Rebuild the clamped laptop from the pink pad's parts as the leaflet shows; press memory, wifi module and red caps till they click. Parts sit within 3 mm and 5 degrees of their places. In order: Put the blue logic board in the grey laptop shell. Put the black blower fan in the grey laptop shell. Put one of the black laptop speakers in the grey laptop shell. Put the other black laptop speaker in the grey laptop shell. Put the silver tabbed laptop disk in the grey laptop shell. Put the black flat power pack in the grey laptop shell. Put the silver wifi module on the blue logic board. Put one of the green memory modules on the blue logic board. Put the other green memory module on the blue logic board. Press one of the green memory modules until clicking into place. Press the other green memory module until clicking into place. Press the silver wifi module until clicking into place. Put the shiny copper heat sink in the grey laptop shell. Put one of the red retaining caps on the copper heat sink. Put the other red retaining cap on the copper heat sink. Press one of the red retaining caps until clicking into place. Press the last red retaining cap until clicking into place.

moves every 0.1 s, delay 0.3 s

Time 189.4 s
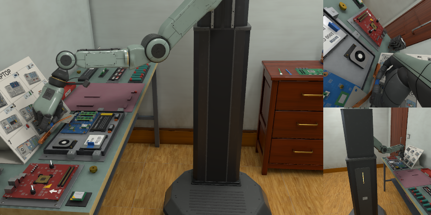C525 R389643527475594525466515407006t522538628i525573631m508553577r486551568e492581567

R512500498488491501500
R512503497488491500500
R509509498490493500500
R505511498494496500500
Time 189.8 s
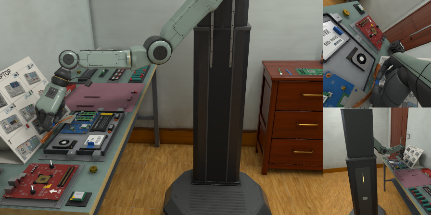C525 R392642526472595515473507404006t522538628i525573631m508553577r486551568e494583569

R502508499497498500500
hold
hold
hold
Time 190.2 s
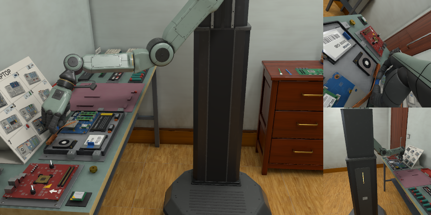C525 R395646524471596500481495402006t522538628i525573631m508553577r486551568e496586573

R500500500499500499500
R500502501498499499500
R500504501
R501505500
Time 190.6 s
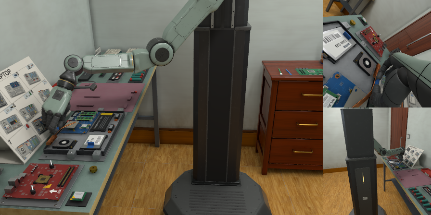C525 R395646524471596500482494402006t522538628i525573631m508553577r486551568e496586574

R501505499
R501506500
R500505500
R500503500
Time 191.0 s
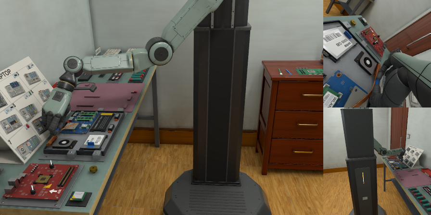C525 R395648524472596498482493402006t522538628i525573631m508553577r486551568e495586574

hold
Rt503513495m500501499r500501500
hold
hold
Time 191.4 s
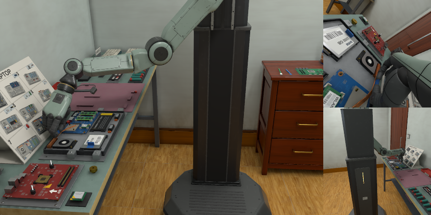C525 R395650524472596498482493402006t522538628i525573631m508553577r486551568e495585574

R500501500t501507498i500492497
Rt499500500i500499500m500499501r500499500
Rt500499500i500501500
hold
Rt500499500i500500499
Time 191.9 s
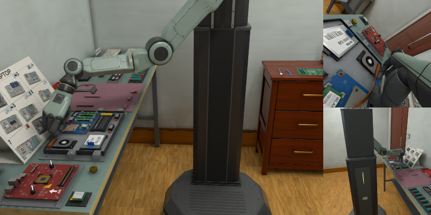C525 R395650524472596498483493402007t522538628i525573631m508554576r486551568e495585574

Rt500498500i500501500
Rt500494501i500505500r500500501
Rt501492500i499509499m500499506r500499506
Rm500499508r500499506
Ri499503500m500499508r500499507
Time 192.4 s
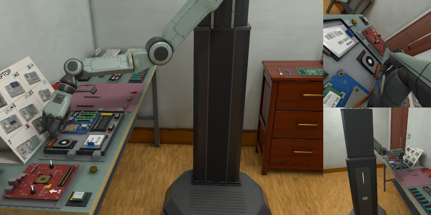C525 R395650524472596498482493402010t522535628i524575631m508553577r486551568e495585574

Rt500498501i499499501m500500507r500499506
Rt500499501r500499505
Ri500499500
hold
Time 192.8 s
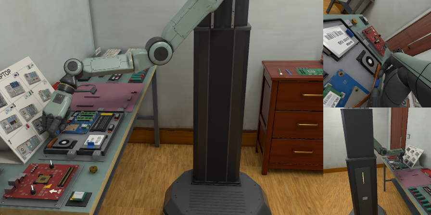C525 R395650524472596498482493402020t522528628i523583630m508552585r486549575e495585574

Rt500500501
R500498500
R500494500t500500501m500500501
R500489500t500501500
R500485500t500502500
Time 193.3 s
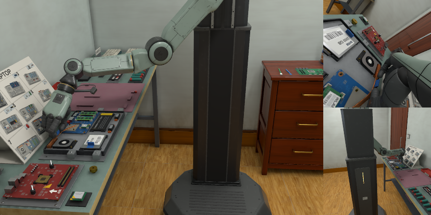C525 R395650524472596498482493402019t522528629i523582631m508552589r486548579e495585574

R500483502500503499500t500502499
R500484504499508499500
R502487508499514498500
R503491512498521497500
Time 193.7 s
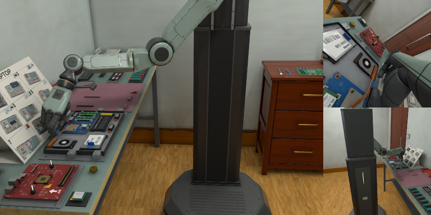C525 R395645525472596498482493402018t522529629i523582631m508552590r486548579e496586574

R503494516497526497500
R503497518497530496500
R503498519496532496500
R503499519496532497500
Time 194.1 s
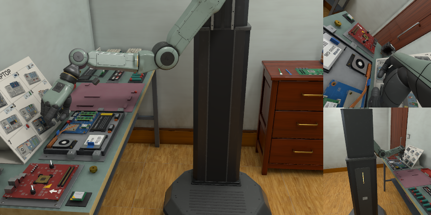C525 R396640528475597501462491408017t522531628i523582631m508552590r486548579e501591575

R503499520496532498500
R503499520496532499500
R503500519496531499500
R503502519496532500500
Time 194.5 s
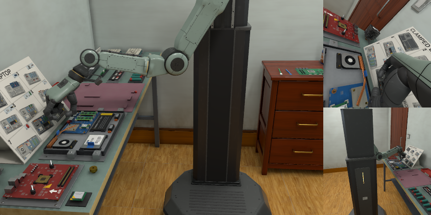C525 R398639537482598505424490436017t522531628i523582631m508552590r486548579e511597576

R504503520495532500500
R504503518496530501500
R503503517497527501500
R503506514497522501500
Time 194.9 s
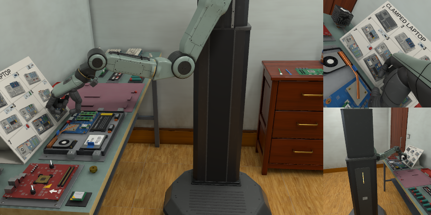C525 R399639546487599505402487486017t522531628i523582631m508552590r486548579e517601575

R502508510498517501500
R501506505500510500500
hold
hold
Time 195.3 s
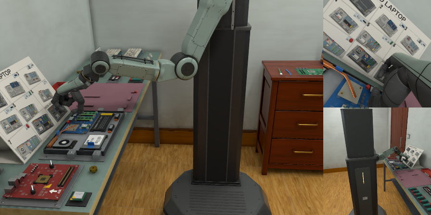C525 R401641553486599503404486524017t522531628i523582631m508552590r486548579e520602574

R498506498500504500500t500501500i500498500
R496512495500508500500t500504500i500495500
R495515494500509500500t500504500i500495500
R496514495500509500500t500504500i501495500
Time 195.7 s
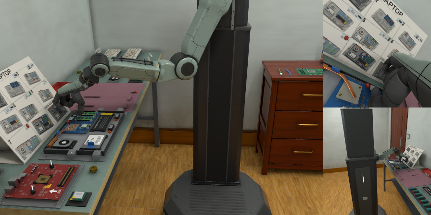C525 R401643554487599505406486530017t522531628i523582631m508552590r486548579e520602574

R498512498500506500500
R500509500t500502500
R501507500t500502500
R500505500t500498500i500499500
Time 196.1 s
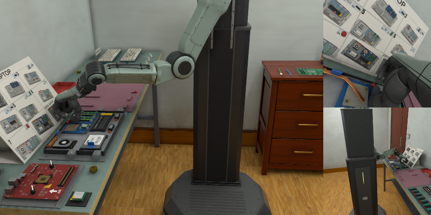C525 R399649552488599506410486542010t522535629i524576631m508552590r486548579e516600570

R500503500t500503498i500495498m500500498r500500498
R500501500t500501500i499500500m500501500r500500501
Rt500503500i500498499m500500499r500501500
Rt500500502i500503501m500500501r500500501
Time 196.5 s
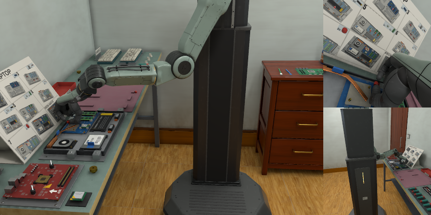C525 R399651552488599506411486543008t522536628i524574631m508552590r486548579e516599570

Rt500500501i500499501
Rt500503501i500496501
Rt500505500
Ri501495500
Rt500504500i501495500
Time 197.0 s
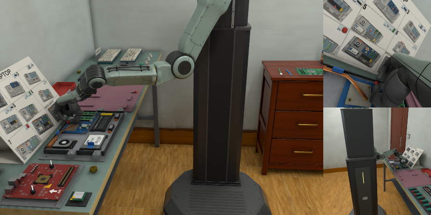C525 R399652552488599506411486543004t522539629i524573631m508552589r486548579e516599570

Rt500499499i500499499
Rt500502498i500497498m500500498r500500498
Rt501504497i501496497m500499496r500500496
hold
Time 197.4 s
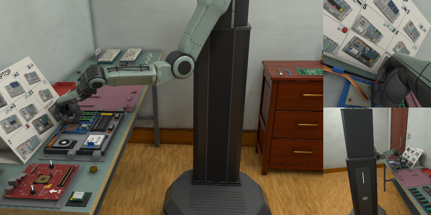C525 R399652552488599506411486543000t522543629i525568632m508552589r486548579e516599570

Rt501506498i501495498m500500496r500500496
Rm500500496r500500497
Rm500500496r500500497
R500500500i501494497m500500496r500501497
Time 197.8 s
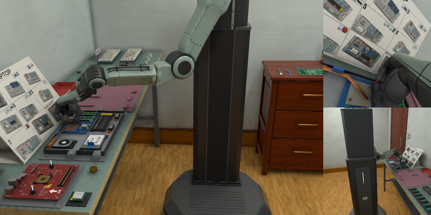C525 R399652552488599506411486543000t522543628i525567630m508551586r486548576e516599570

Rm500500496r500501497
R500498500
R500495500m500501497r500501497
R500492500
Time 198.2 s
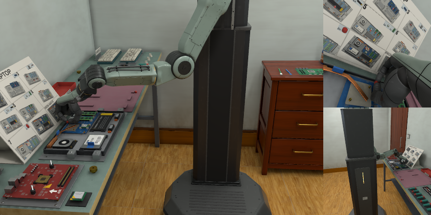C525 R399652552488599506411486543000t522543628i525567631m508552580r486549571e516599570

R501491499
R504493494m500502499r500502499
R506496489
R507498486
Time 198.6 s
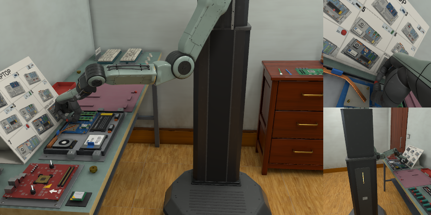C525 R399649552487599506411486543000t522543628i525567631m508553577r486550568e516599570

R507500487
R505502492
hold
hold
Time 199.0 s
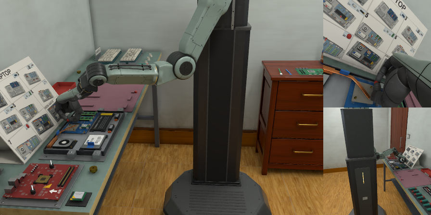C525 R402648547487599506411486543000t522543628i525567631m508554576r486552567e517600568

hold
R500501500
R500503500
R500503500
R500503500
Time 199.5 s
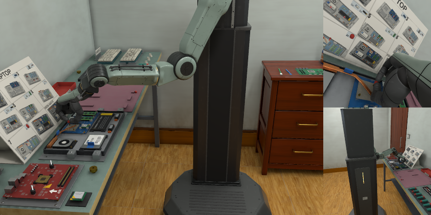C525 R402648546488599506411486543000t522543628i525567631m508554576r486552567e517600568

R500503500
R500503500
R500503500
hold
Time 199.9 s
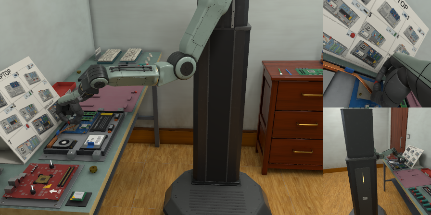C525 R402649546487599506411486543000t522543628i525567631m508554576r486552567e517600568

hold
R500498500
R500494500
R500490500
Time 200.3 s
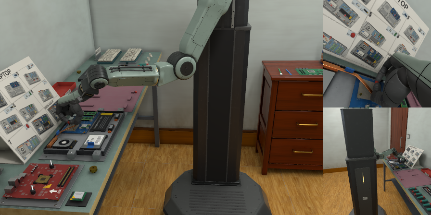C525 R402650546487599506411486543000t522543628i525567630m508554576r486552567e517600568

R501486501
R504483507500501500500
R508481516500503500500
R513485528500506500500
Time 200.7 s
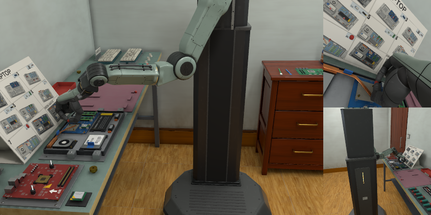C525 R402647546488599506411486543000t522543628i525567630m508554576r486552567e517600568

R518490539500508500500
R522494547500510500500
R525497552500511500500
R526500553501511500500
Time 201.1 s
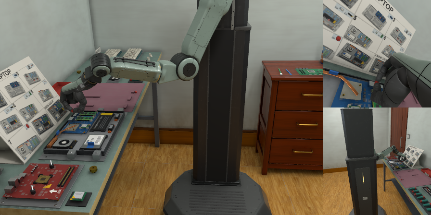C525 R407639555487599507414486549000t522543628i525567630m508554576r486552567e520602570

R525503553501511499500
R525506553501511499500
R525509553501511500500
R524513549501511500500t502506498i500495498
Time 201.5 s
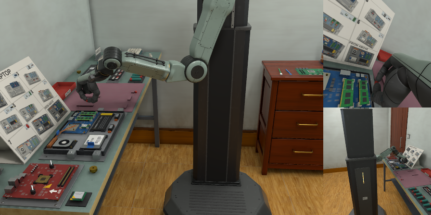C525 R418638577488599508422486561000t522543628i525567630m508554576r486552567e530607578

R521516544501510500500
R517520536501508500500
R512522526501506500500
R507522515
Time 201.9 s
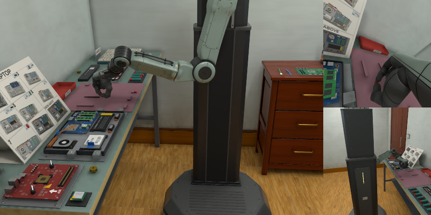C525 R428642597490599510432486572000t522543629i525567631m508554576r486552567e540610585

R503519506500501500500
R501513502
R500508500
R500505500
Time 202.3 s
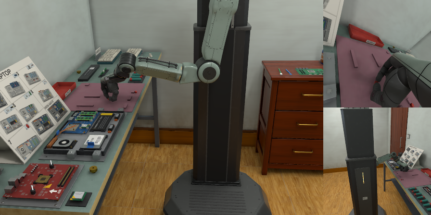C525 R434652609491599511439486578000t523543629i525567631m508554576r486552567e546611587

R500504500
hold
hold
Rt501505498i501496498
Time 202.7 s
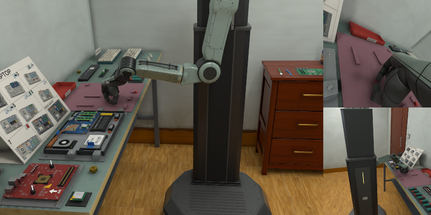C525 R434655609491599511439486578000t523543629i525567631m508554576r486552567e547612587

Rt500502499i500499499
Rt500499500i500501500
hold
Rt500499500i500501500
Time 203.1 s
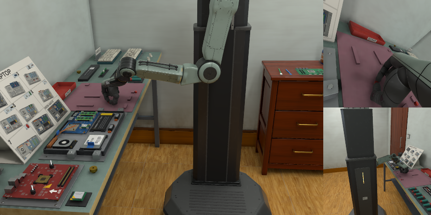C525 R434656609491599511439486578000t523543629i525567631m508554576r486552567e547612587

Rt500499500
Rt500496500i499503500
Rt500492500i499508500m500499504r500498503
Rt500492500i499509499m500498508r500497507
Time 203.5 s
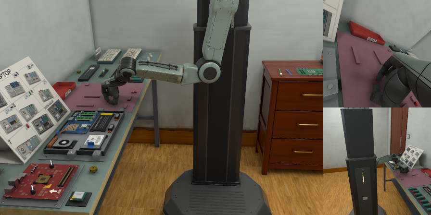C525 R434656609491599511439486578001t523542629i524569631m508554576r486552567e547612587

Rt500496500i499506500m500498509r500497508
Ri500502500m500500507r500499507
Rt500501500m500500505r500500505
hold
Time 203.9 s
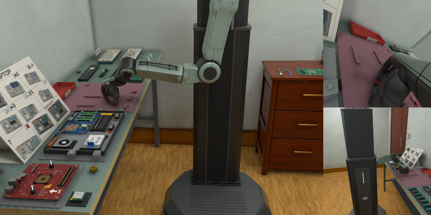C525 R434656609491599511439486578012t523534629i523577630m508553582r486549572e547612587

R500497500m499500502r500500502
R500495500
R500492500m500500501
R500489500
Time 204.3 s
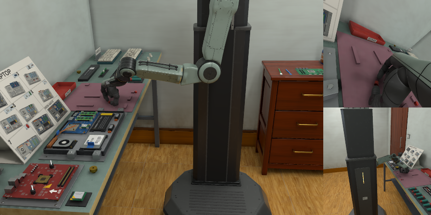C525 R434656609491599511439486578012t522534629i523578631m508552588r486549579e547612587

R500490500499496500500
R501494500498492501500
R501497501496487502500
R501499501494482503500
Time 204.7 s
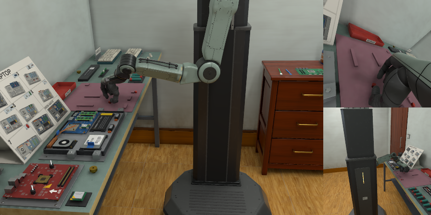C525 R434652609490599511438486577012t522534629i523578631m508552589r486549579e547612587

R501499501493479503500
R501499501492478503500
R500499501492478503500
R500500501492478502500
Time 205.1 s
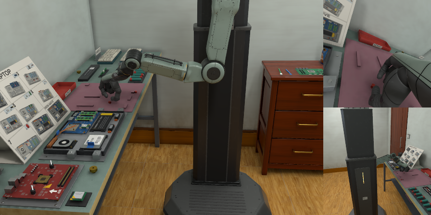C525 R434651609486599501423489562012t522534629i523578631m508552589r486549580e552612588

R499500501492478501500
R498500501491477501500
R499500501491476500500
R498500502491474498500
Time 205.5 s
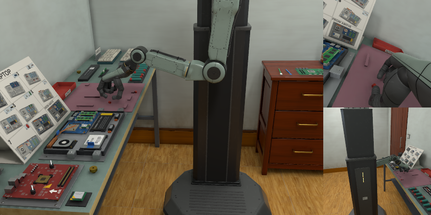C525 R434651609486598485406492534012t522534629i523578631m508552589r486549580e555613590

R497501501490471497500
R497500501490470496500
R497500500490471495500
R497500500491473494500
